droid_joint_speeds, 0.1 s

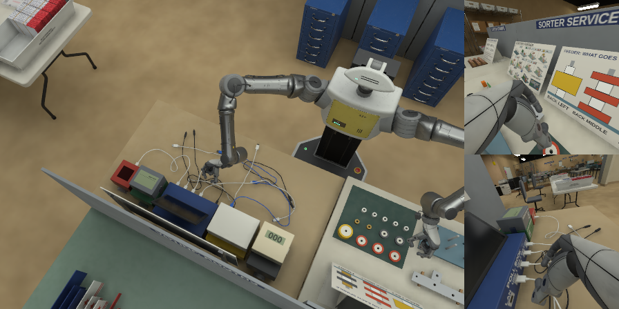R joints 98 78 -124 100 -128 62 -1, 633 -525 110, 67 -1 -74, -20 -97 -17, 14, tips 16 30 123, 17 72 124, 6 47 78, -11 44 70. L joints 116 104 -123 121 -126 54 -55, 558 458 224, 46 -26 -85, -50 -87 0, 12, tips 16 -31 122, 18 -71 123, 7 -47 80, -11 -43 71. Torso joints 684. Base. Camera 1136 -30 1838, -36 -24 -90, -46 89 -5

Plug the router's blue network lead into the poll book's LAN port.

[0.11, -0.56, 0.18, 0.25, 0.71, 1.21, 0.94, 0.87, 0.000, 0.000, 0.000, 0.000, 0.000, 0.000, 0.000, 0.000, 0.000, 0.000, 0.000, 0.000, -0.01, -0.01, 0.00, 0.00, 0.00, -0.01, 0.01, 0.89, 0.000, 0.000, 0.000, 0.000, 0.000, 0.000, 0.000, 0.000, 0.000, 0.000, 0.000, 0.000, 0.002, 0.000, 0.000, 0.00]
